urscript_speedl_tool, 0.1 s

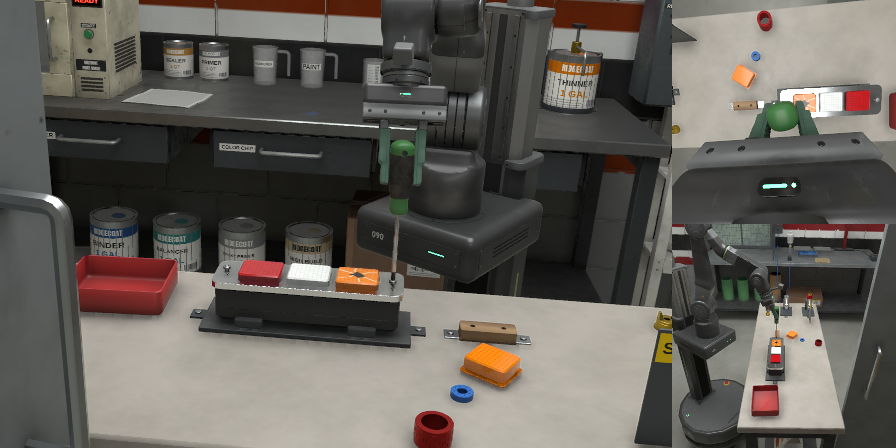R 102 312 1009, -1 92 -40, -100 1 5, 32. Base. Camera 546, 2 36 93, 100 -5 0

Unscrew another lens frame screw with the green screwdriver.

speedl(in_tool([-0.003, 0.006, -0.001, 0.62, 0.04, -1.38]), a=5)
rq_move(255)
set_base([0.000, 0.000, 0.00])
